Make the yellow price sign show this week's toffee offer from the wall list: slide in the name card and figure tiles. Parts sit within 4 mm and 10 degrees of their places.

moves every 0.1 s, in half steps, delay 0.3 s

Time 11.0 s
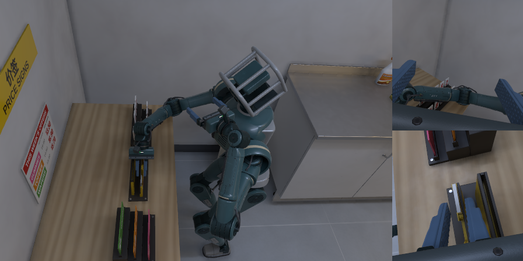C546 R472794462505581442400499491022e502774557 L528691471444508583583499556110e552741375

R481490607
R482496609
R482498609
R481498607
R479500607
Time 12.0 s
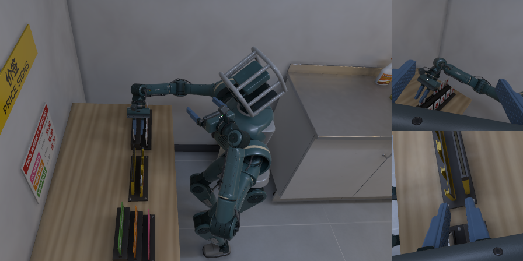C546 R461788520505581442400499491022e512772596 L528691471444508583583499556110e552741375

R480498609
R479500607
R479500607
R481500607
R483502602
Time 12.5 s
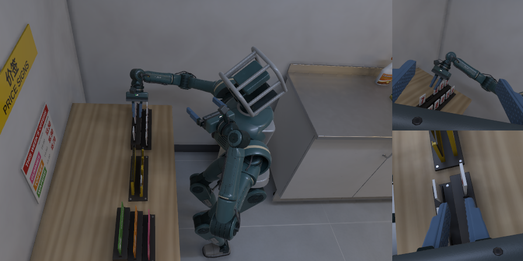C546 R455788549505581442400500491022e518768608 L528691471444508583583499556110e552741375

R485504590
R487508567
R491510544
R497508521
hold
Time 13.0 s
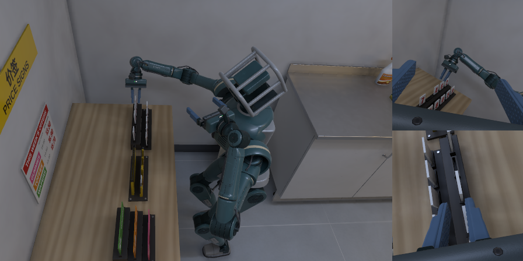C546 R451788574506581442400500491022e520764612 L528691471444508583583499556110e552741375

hold
hold
R500522498
R500542498
R500546498
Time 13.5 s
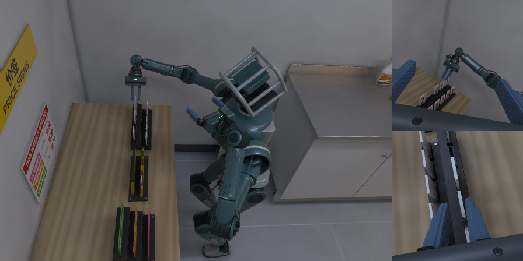C546 R451789577506581442400500490022e520763612 L528691471444508583583499556110e552741375

R500534498
R500520500
hold
hold
R500500500502500500478
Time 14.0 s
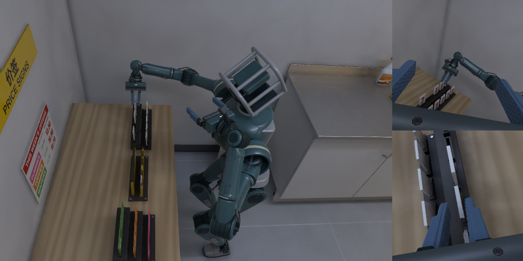C546 R451799576506581442400500490022e522767612 L528691471444508583583499556110e552741375

hold
hold
hold
hold
hold
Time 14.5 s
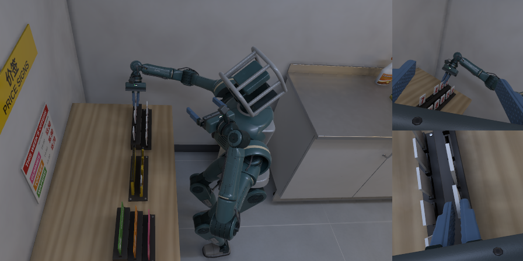C546 R450799576506582443400500490004e521767612 L528691471444508583583499556110e552741375

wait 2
R500472500
R500442498
R502412498
R503398491
R506408464e485462496
R513434431e487476494
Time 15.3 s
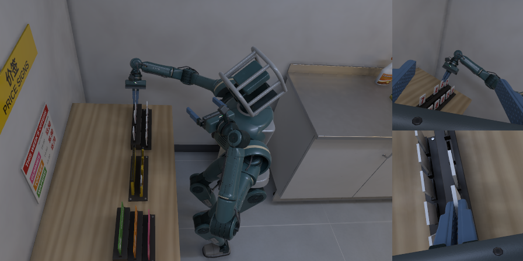C546 R450790576506582443400500491004e520763612 L528691471444508583583499556110e552741375

R517470406498500498500
R519500393
R520514389
R522516389
R522514389
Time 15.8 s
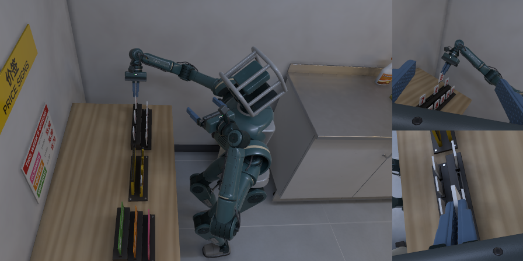C546 R453773560506582443400501491004e517759610 L528691471444508583583499556110e552741375

R520514389
R520516387
R522516389
R520514391
R520514391
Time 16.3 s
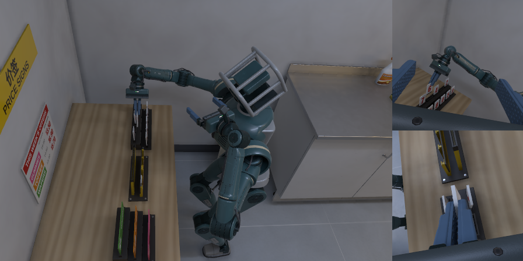C546 R459777530506582442400501491004e511764600 L528691471444508583583499556110e552741375

R520514389
R520514389
R522516387500500500500
R522516389
R520516399
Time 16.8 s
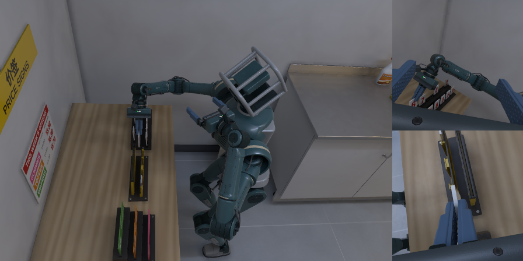C546 R465782500506582442400500491004e504767584 L528691471444508583583499556110e552741375

R517518408
R511518433
R507514456
R503508481
hold
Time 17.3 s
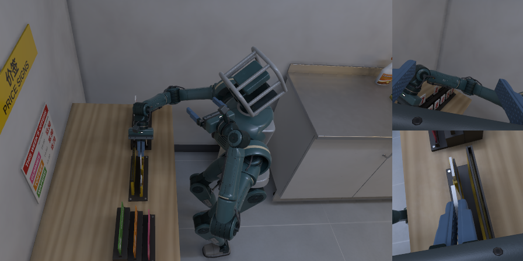C546 R471786473506582443400500490004e500768566 L528691471444508583583499556110e552741375

hold
R500500500
hold
R500504500
R502508502
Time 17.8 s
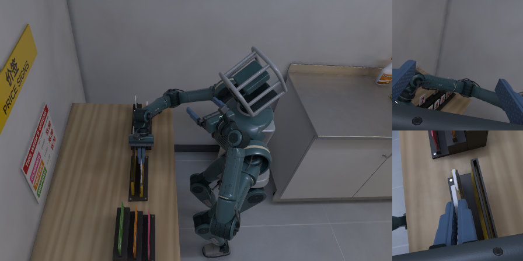C546 R471788469505582442400500491004e500768564 L528691471444508583583499556110e552741375

R500510502
R500510502
R500516502
R500524500
R500534500
R500538500
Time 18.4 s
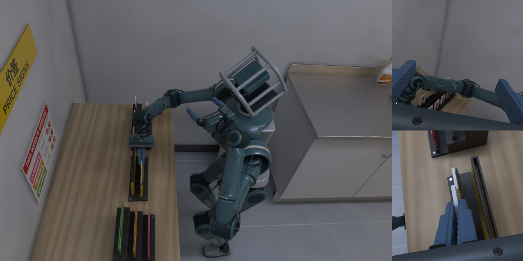C546 R472790469505582442400500491004e501769565 L528691471444508583583499556110e552741375

R500538500
R500536500
R500526500
R500518502
hold
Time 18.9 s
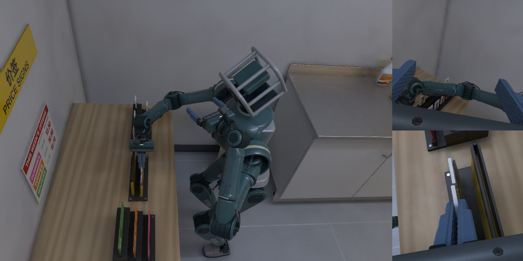C546 R472799469506582442400500491004e502774566 L528691471444508583583499556110e552741375

hold
R500504500502500500500
hold
R500500500500500500500
hold
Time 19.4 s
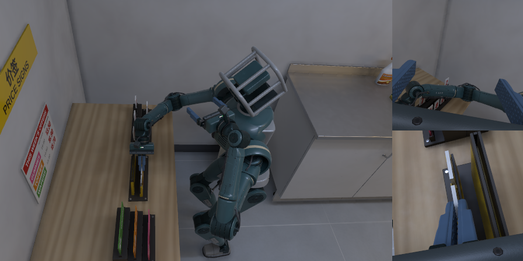C546 R472802469505581442400500491004e503775566 L528691471444508583583499556110e552741375

hold
hold
R500500500500500500518
hold
hold
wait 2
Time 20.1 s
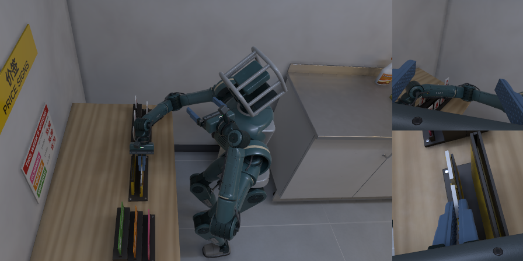C546 R472802469505581442400500491014e503775566 L528691471444508583583499556110e552741375

hold
R499484516
R498470539502500500500
R497468569
R498478594
R496488606
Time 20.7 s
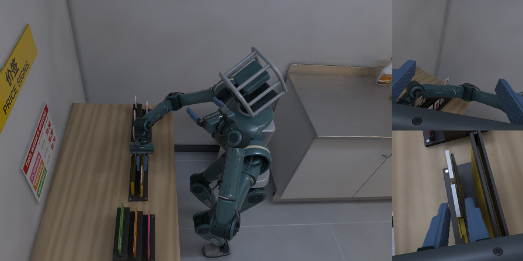C546 R471800472505581442400500491022e503774569 L528691471444508583583499556110e552741375

R496496610
R496500608
R496502608
R494502609502500500500
R496504608
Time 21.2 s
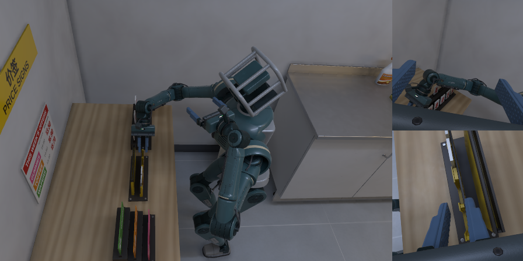C546 R470796498505582443400500491022e509773591 L528691471444508583583499556110e552741375

R496504608
R496502608
R494502609502500500500
R494504609
R494504609502500500500
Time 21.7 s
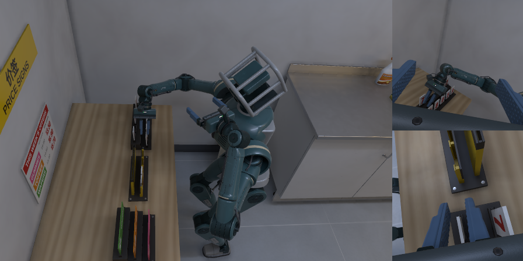C546 R469796528505582443400500491022e521770610 L528691471444508583583499556110e552741375

R496502608
R496502608
R496502608502500502500
R496504610
R496506606502500500500
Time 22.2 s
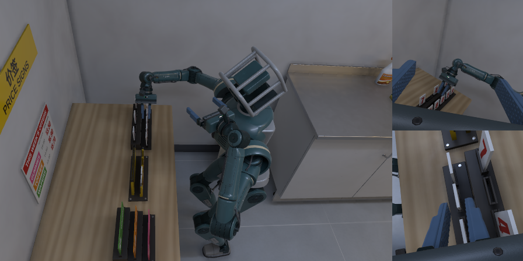C546 R467797557506582444400501491022e532765621 L528691471444508583583499556110e552741375

R495506600
R495508590
R497510565
R499510541
R499506520
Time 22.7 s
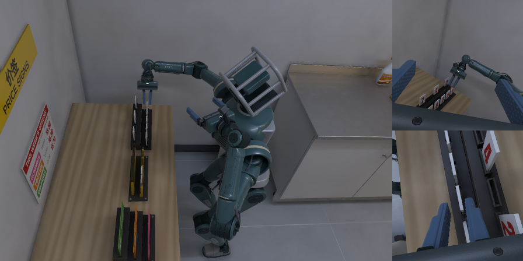C546 R466798586506583444400501491022e537762626 L528691471444508583583499556110e552741375

hold
hold
hold
hold
R500524498
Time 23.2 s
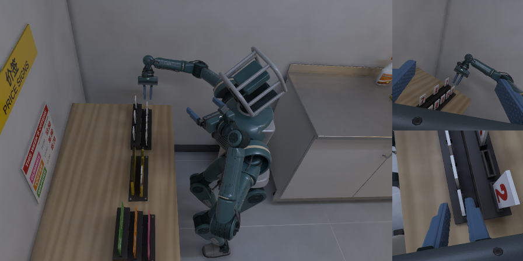C546 R465800594506583445400501491022e537761626 L528691471444508583583499556110e552741375

R500544498
R500546498
R500536500
R500522500
R500508500
hold
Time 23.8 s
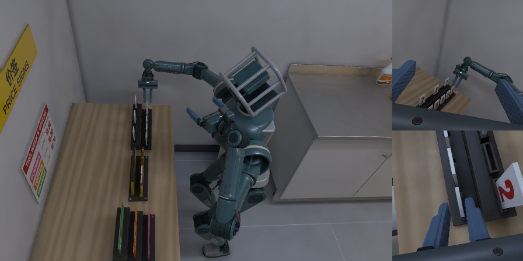C546 R465808593506583445400501491022e538764625 L528691471444508583583499556110e552741375

R500498500500500500478
hold
hold
hold
hold
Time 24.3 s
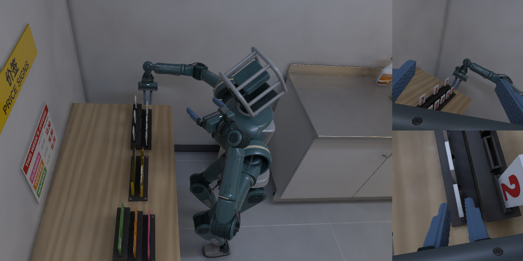C546 R465809593506583445400501491012e538764625 L528691471444508583583499556110e552741375

hold
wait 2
R500474500
R500444500
R502414498
R501400492
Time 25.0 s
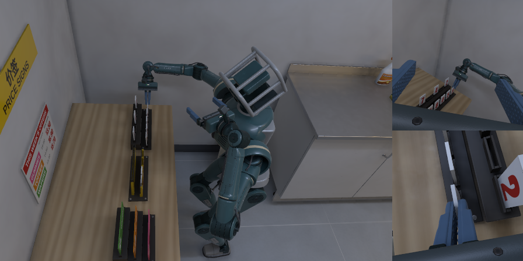C546 R465808593506583445400501491004e538764625 L528691471444508583583499556110e552741375

R501408469
R502426439
R503458410
R504486394
R504502390
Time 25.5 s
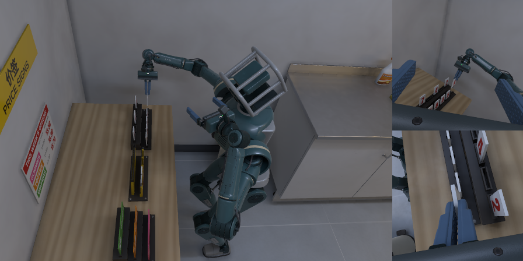C546 R466784587505583445400501491004e535758625 L528691471444508583583499556110e552741375

R503504388
R503504388
R503504388
R504504390
R504504390
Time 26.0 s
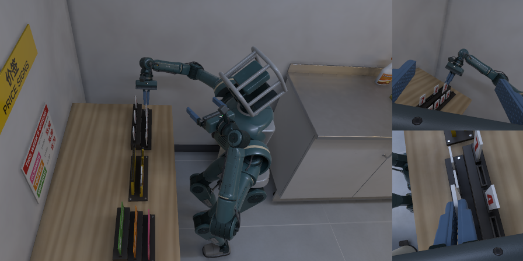C546 R467783557506584445400501491004e527762619 L528691471444508583583499556110e552741375

R503504388
R503504388
R503504388
R504504390
R504504390
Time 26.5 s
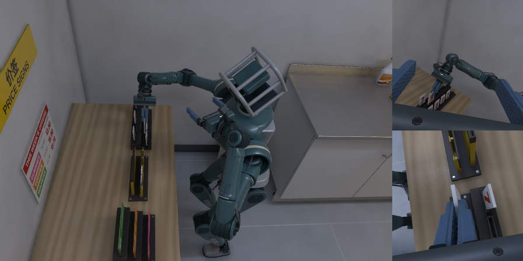C546 R468784527505584445400500491004e515766606 L528691471444508583583499556110e552741375

R504504390
R505506396
R502508406
R501510433
R501512459
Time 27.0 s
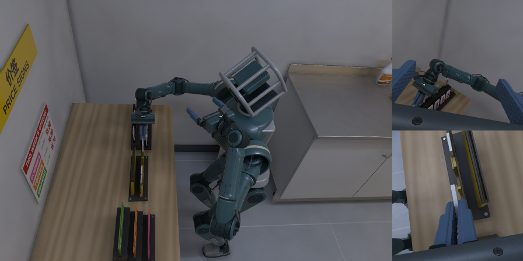C546 R470786497505584445400500491004e505767586 L528691471444508583583499556110e552741375

R501508482
R501502494
hold
hold
R500504502
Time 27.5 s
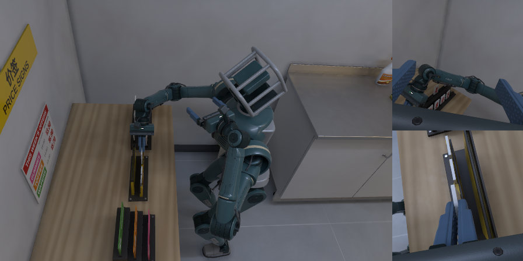C546 R470788486505583445400500491004e502768578 L528691471444508583583499556110e552741375

R500506502
R502510500
R500510500
R500516500
R500524502
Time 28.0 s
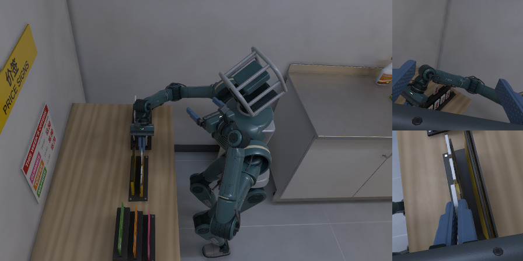C546 R470789486505583445400500491004e503768578 L528691471444508583583499556110e552741375

R500534502
R500538500
R500538500
R500536500
R500528502
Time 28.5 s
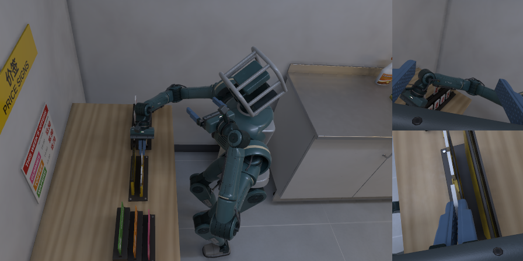C546 R470796486505583445400500491004e504772579 L528691471444508583583499556110e552741375

R500516502
R500508500
hold
hold
R500500500500500500518
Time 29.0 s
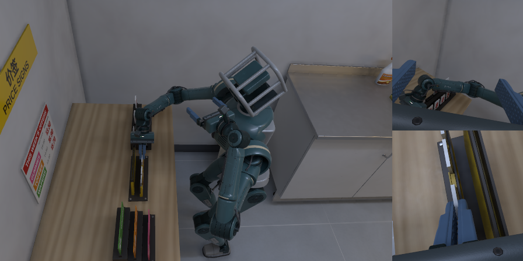C546 R470802486505583445400500491004e505775579 L528691471444508583583499556110e552741375

hold
hold
hold
hold
hold
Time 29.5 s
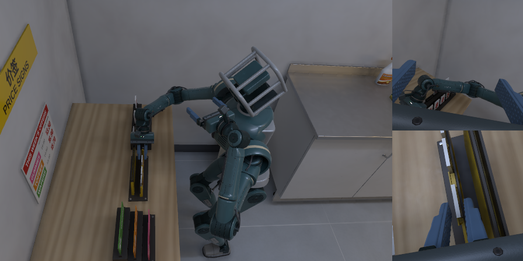C546 R470802486505583445400500491022e505775579 L528691471444508583583499556110e552741375

R499484516
R500468536
R499468569
R499480593
R498490606
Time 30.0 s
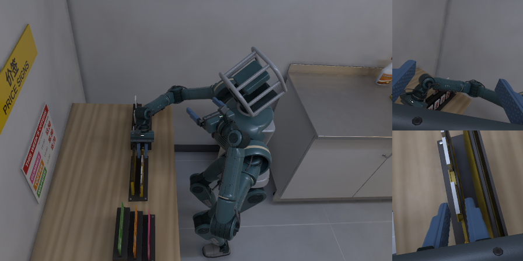C546 R470799490505583445400500491022e506773582 L528691471444508583583499556110e552741375

R498498608
R498502610
R500504608502498500500
R500506608
R498506610
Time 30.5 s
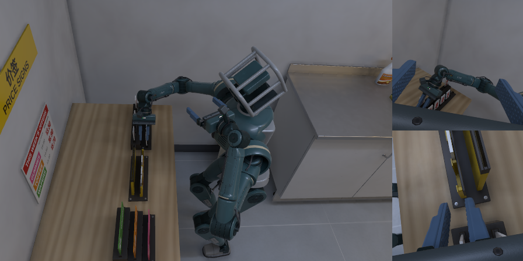C546 R469796518505583445400500491022e515771602 L528691471444508583583499556110e552741375

R498506608
R498508608502500500500
R499508600
R499510589
R498512563
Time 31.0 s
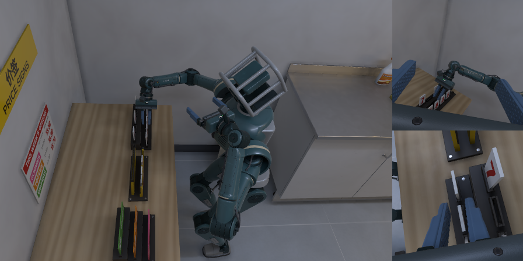C546 R469798547505584445400500490022e528767617 L528691471444508583583499556110e552741375

R499512541
R499508518
R499502506
hold
hold
